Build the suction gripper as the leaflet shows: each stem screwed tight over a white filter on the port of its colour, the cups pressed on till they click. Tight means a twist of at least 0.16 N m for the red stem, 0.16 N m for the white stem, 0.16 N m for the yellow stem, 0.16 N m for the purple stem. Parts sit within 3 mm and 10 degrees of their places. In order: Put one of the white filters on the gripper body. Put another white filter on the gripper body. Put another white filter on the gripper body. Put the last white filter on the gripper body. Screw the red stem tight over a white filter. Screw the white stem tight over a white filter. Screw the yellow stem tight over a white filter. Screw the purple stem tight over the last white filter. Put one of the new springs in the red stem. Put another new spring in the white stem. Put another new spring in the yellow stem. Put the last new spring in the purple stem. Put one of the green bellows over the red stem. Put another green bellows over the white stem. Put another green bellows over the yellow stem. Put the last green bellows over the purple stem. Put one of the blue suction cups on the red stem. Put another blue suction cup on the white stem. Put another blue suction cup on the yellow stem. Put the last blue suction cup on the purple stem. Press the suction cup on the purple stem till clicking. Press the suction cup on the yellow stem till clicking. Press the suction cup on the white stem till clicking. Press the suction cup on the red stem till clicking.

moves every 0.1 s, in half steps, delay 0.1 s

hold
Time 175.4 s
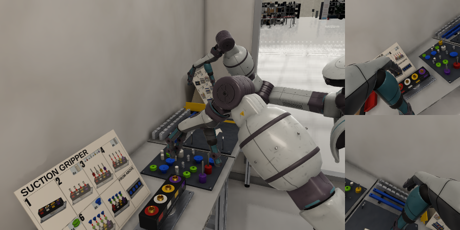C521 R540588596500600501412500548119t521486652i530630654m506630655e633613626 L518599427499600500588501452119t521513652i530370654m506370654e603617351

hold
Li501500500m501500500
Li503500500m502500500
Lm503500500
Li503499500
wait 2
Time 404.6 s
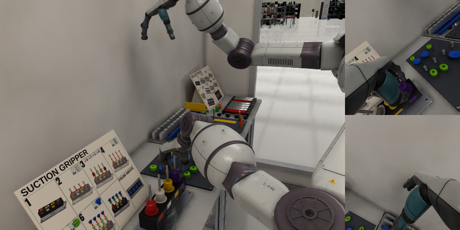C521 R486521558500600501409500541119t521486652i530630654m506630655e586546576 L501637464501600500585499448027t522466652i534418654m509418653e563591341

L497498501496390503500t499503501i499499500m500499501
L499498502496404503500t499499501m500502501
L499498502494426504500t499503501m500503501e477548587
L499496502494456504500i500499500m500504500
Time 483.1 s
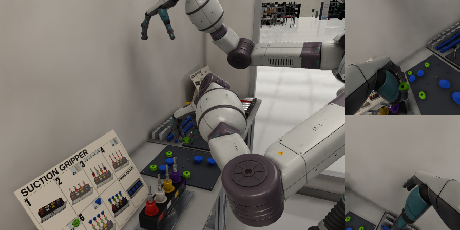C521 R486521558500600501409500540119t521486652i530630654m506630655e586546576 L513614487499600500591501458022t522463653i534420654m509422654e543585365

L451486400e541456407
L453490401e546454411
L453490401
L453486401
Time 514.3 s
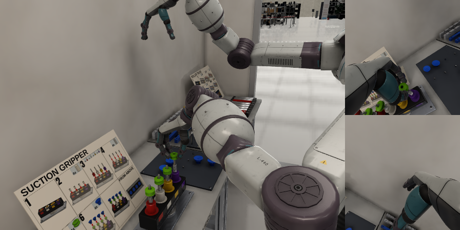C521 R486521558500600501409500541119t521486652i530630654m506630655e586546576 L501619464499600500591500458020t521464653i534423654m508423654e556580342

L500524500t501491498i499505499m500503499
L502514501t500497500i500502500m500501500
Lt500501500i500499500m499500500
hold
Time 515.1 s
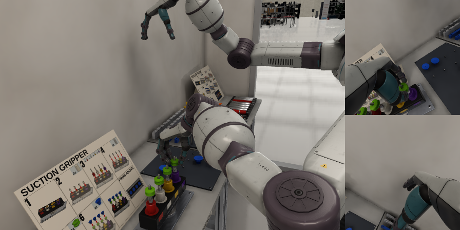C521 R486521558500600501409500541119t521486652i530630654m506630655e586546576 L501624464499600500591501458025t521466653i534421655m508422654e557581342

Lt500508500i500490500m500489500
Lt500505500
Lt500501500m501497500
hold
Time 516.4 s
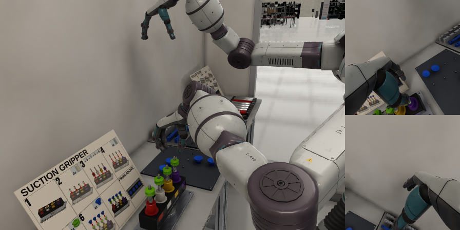C521 R486521557500600501409500541119t521486652i530630654m506630655e586546576 L497617475499600500591501458047t521475653i533408655m509408654e549584355

L474560585i500498500
L475560583i500499500e479540579
L476560582500500504500e483536576
L476558575502500505500e488534570
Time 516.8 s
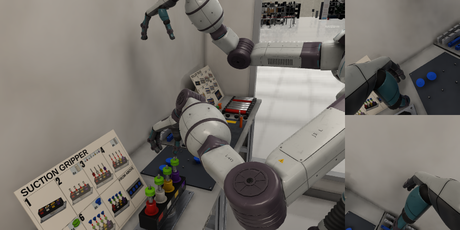C521 R486521557500600501409500541119t521486652i530630654m506630655e586546576 L491629493499600500591501459053t521479653i534405655m509405654e544593372

L482554565
L489546541
L495538520
L498522504
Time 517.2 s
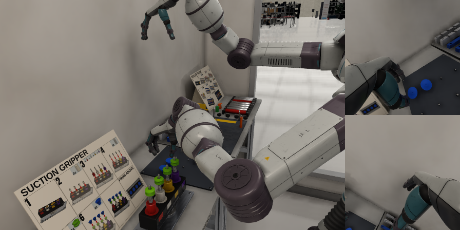C521 R486521558500600501409500541119t521486652i530630654m506630655e586546576 L488640505497600501591503458054t521479653i534405655m509405654e543599382

hold
hold
hold
hold
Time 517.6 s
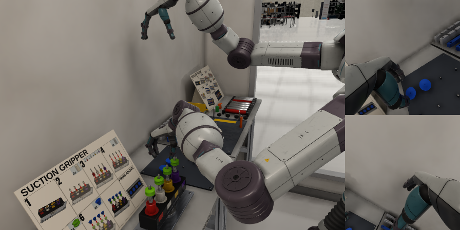C521 R486520557500600501409500540119t521486652i530630654m506630655e586546576 L488641505496600501591504458054t521479653i534405655m509405654e544599381

hold
L500520500
L500540500
L503558499
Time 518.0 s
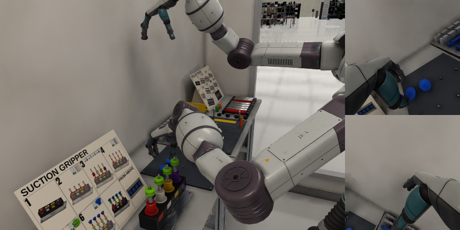C521 R486521558500600501409500541119t521486652i530630654m506630655e586546576 L487643505496600501591504458054t521479653i534405655m509405654e544600382

L500556500
L502550501e509514500
L500534500
L500516500
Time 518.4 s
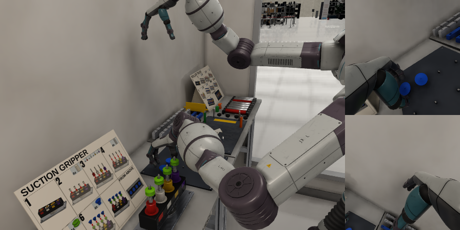C521 R486521558500600501409500541119t521486652i530630654m506630655e586546576 L488655505497600501591503458054t521479653i534405655m509405654e547604382

hold
hold
hold
Lt500496500i500504500m500504500
L500502500t500495500i500505500m500505500
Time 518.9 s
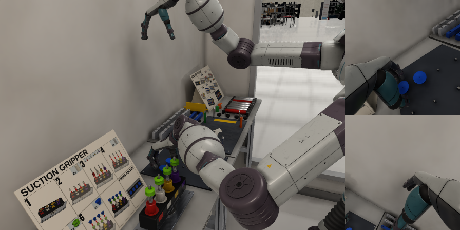C521 R486521558500600501409500541119t521486652i530630654m506630655e586546576 L488656505496600501591504458054t521479653i534405655m509405654e547605382

Lt500495500i500505500m500505500
Lt500496500i500505500m500505500
Lt500496500i500505500m500505500
Lt500496500i500505500m500505500
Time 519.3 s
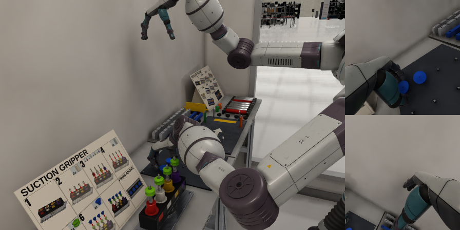C521 R486521558500600501409500541119t521486652i530630654m506630655e586546576 L488657505496600501591504458043t521474653i534411655m509410654e547605382

Lt500501500i500502500m500505500
Lt500498500m500501500
Lt501494499i499503499m500501499
L500498500t501491498i499504499m500502499
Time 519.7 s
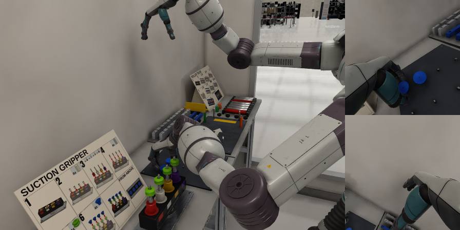C521 R486521558500600501409500541119t521486652i530630654m506630655e586546576 L488657505496600501591504458039t521474653i534414655m509414655e547605382

L500478500t501493499i500503499
L501454498t500493499i500504499m500504499
L499428493
L498414481e485462481
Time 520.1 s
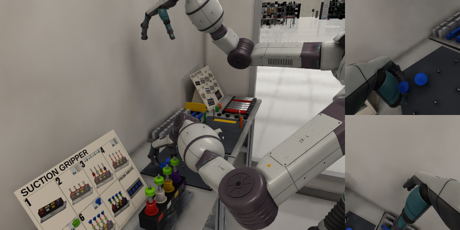C521 R486521558500600501409500541119t521486652i530630654m506630655e586546576 L488650505496600501591504458036t521471653i534415654m509415654e546602381

L496408462t500493499e485454466
L494410444t501492499i499504500e492452449
L494424426m499504499e503454435
L492434412t501492498i499505499e512454421
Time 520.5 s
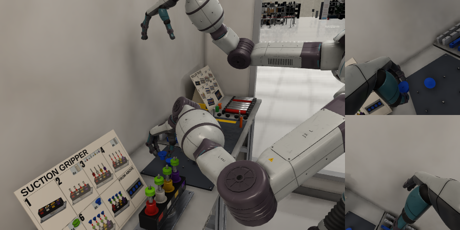C521 R486521558500600501409500541119t521486652i530630654m506630655e586546576 L487634498496600501591504458035t521470653i534415654m509415654e544595375

L491446400t501491498i500506499m499506499e523454413
L494460394m500505499e529454409
L492464394e534452408
L489464395e540450410
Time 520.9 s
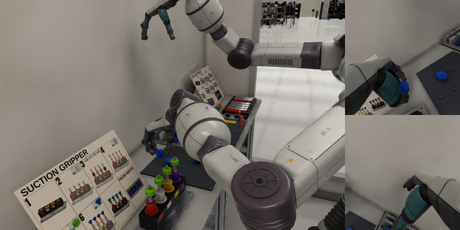C521 R486521558500600501409500540119t521486652i530630654m506630655e586546576 L486622478496600501591504458034t521470653i534416655m509416654e548585357

L489464395e542446414
L489462395
L494468394
L492466394
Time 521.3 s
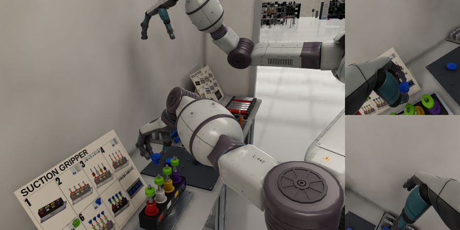C521 R486521558500600501409500541119t521486652i530630654m506630655e586546576 L484614456496600501591504458033t522470653i534416655m509417654e557574339

L490462393
L491466395
L493480405
L495496420
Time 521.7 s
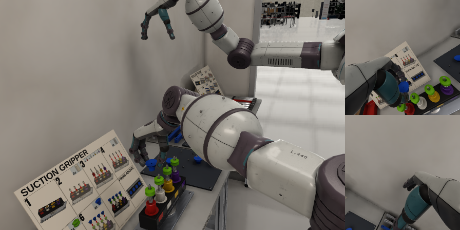C521 R486521557500600501409500540119t521486652i530630654m506630655e586546576 L482607431496600501591504458033t522470653i534416655m509417654e572558320

L496518449
L497528479
L497524496
hold
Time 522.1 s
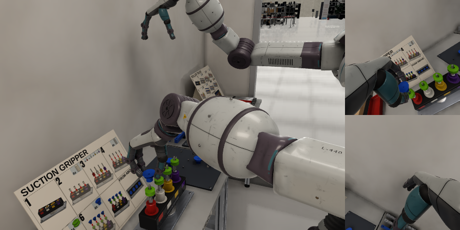C521 R486521557500600501409500541119t521486652i530630654m506630655e586546576 L482609421496600501591504458033t522470653i534416655m509417654e576555317

hold
hold
hold
hold
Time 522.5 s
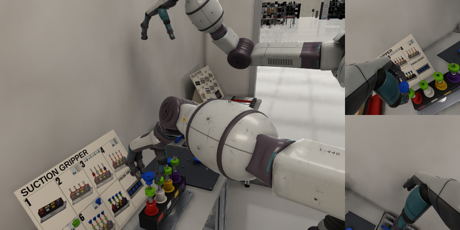C521 R486521558500600501409500541119t521486652i530630654m506630655e586546576 L481610421496600501591504458035t521471653i534415655m509416655e576555317

L500508500
L500514500
L500516500
L500514500
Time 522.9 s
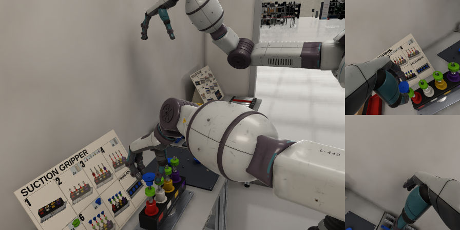C521 R486521558500600501409500541119t521486652i530630654m506630655e586546576 L481612421496600501591504458036t521472653i534415655m509416655e576555317

L500514500
L500514500t500492499i499505499m500503499
L500510500t500497500i500502500m500501500
Lt500501500i500499500m500499500
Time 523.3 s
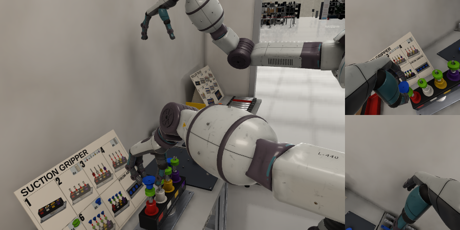C521 R486521558500600501409500541119t521486652i530630654m506630655e586546576 L481615421496600501591504458036t521472653i535415655m509416655e576556317

hold
Li500499500m500499500
Lt500501500i500499500m500499500
Lt500503500i500497500m500497500
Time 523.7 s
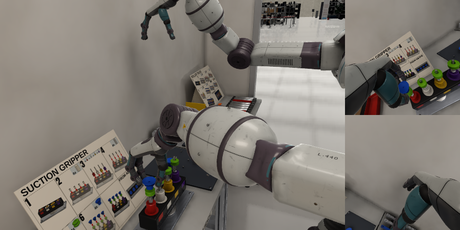C521 R486521558500600501409500541119t521486652i530630654m506630655e586546576 L481615421496600501591504458039t521474653i535413655m509414655e576556317

Lt501507500i499491500m500491500
hold
Lt500503500i499495500
Lt500499500m500499500
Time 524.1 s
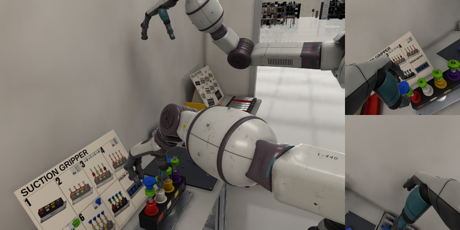C521 R486521558500600501409500541119t521486652i530630654m506630655e586546576 L481615421496600501591504458054t522480653i534405655m509406655e576556317

Li500501500
Lt500499500
Li500501499
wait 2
L501482503
L502462510t500501500i500499500m500499500
L505456536
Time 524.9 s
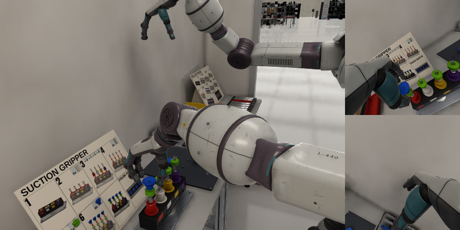C521 R486521557500600501409500541119t521486652i530630654m506630655e586546576 L481611422496600501591504458052t522478653i534406654m509406655e575556317

L509468567e462526532
L511490590
L510508603
L514522607
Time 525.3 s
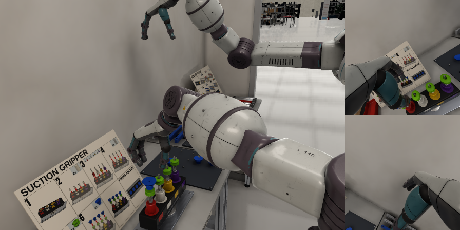C521 R486521558500600501409500541119t521486652i530630654m506630655e586546576 L484608439497600501591504459054t522479653i534405654m509405655e566564327

L514520607
L515518605
L514518607e447548581
L516518608
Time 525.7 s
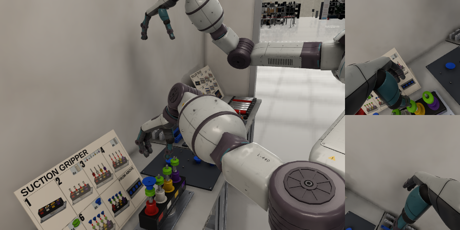C521 R486521557500600501409500541119t521486652i530630654m506630655e586546576 L487613462497600501591503459054t522479653i534405654m509405655e554576343

L514518607
L514520607
L515520605
L515520605e465532594
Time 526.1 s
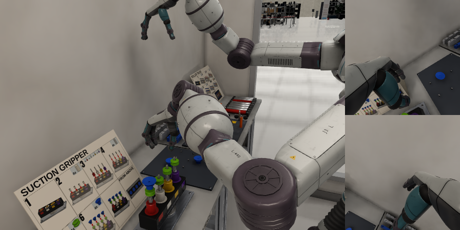C521 R486521558500600501409500541119t521486652i530630654m506630655e586546576 L489616482497600501591503459054t522479653i534405654m509405655e547584358

L515518605e469528594
L515520605e475528597
L514528603e480530595
L511544595e490532584
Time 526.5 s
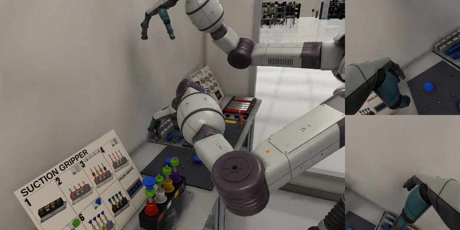C521 R486521558500600501409500541119t521486652i530630654m506630655e586546576 L493621506497600501591503459054t522479653i534405654m509405655e539592383

L511562581e499536571
L510574556e508536546
L506578532
L501564512
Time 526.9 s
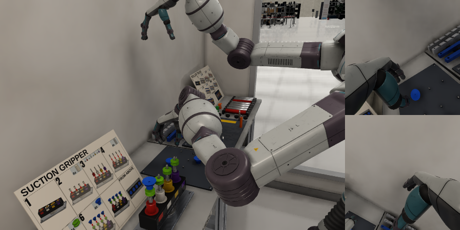C521 R486521558500600501409500541119t521486652i530630654m506630655e586546576 L495635520497600501591503459054t522479653i534405654m509405655e540599395

L501546503
L501522498
L501508498
hold
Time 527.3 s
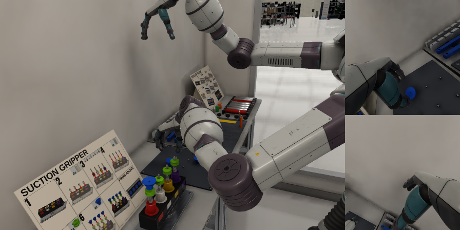C521 R486521557500600501409500540119t521486652i530630654m506630655e586546576 L495641520497600501591504459054t522479653i534405654m509405655e542602395

hold
L500520500
L500540500
L501558498
L500556500e511516496
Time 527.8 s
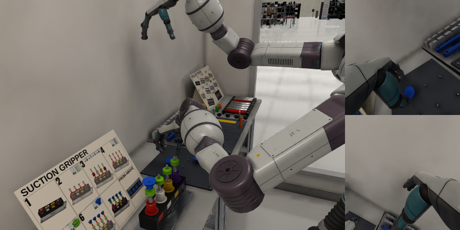C521 R486521558500600501409500541119t521486652i530630654m506630655e586546576 L495646520497600501591503458054t522479653i534405654m509405655e543603395

L500548500
L500532500
L501518498
hold
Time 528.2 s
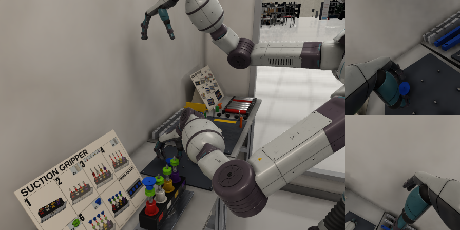C521 R486521558500600501409500541119t521486652i530630654m506630655e586546576 L495656520497600501591503458054t522479653i534405654m509405655e545607395

hold
hold
L500502500t500498500i500501500m500503499
Lt500495500i500504500m500506499
L500502500t500495500
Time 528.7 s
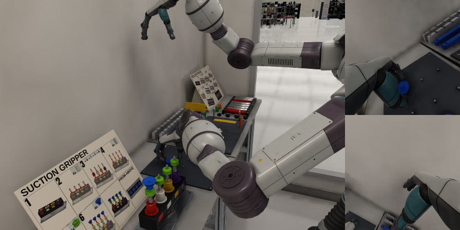C521 R486521558500600501409500541119t521486652i530630654m506630655e586546576 L495656520496600501591504458053t522479653i534405654m509405655e545607394

Lt500495500i500504500m500504500
Lt500496500i500504500m500504500
Lt500496500i500504500m500504500
Lt500496500i500504500m500504500
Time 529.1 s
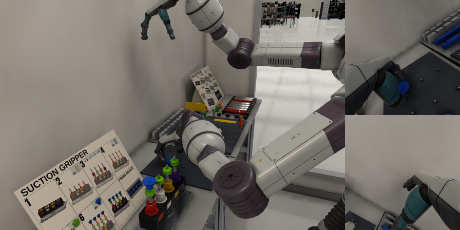C521 R486521558500600501409500541119t521486652i530630654m506630655e586546576 L495657520496600501591504458042t522473653i534410654m509412654e545607394

Lt499500500i500504500m500501500
Lt500498499i499500500
L500496500t500494499i500501500m500502500
L500478500t501491498i500501499m500503499
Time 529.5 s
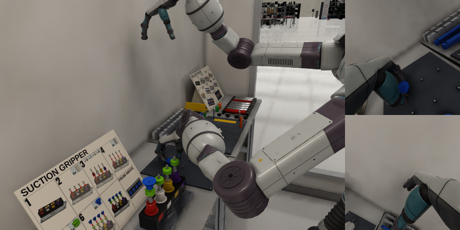C521 R486521558500600501409500541119t521486652i530630654m506630655e586546576 L495657520497600501591504458039t521472653i533413655m509413654e545607394

L498454499t500494499m500502499
L497428492t500494499i499504499m500504499
L498412481e479462483
L498406463t500494499e481454466
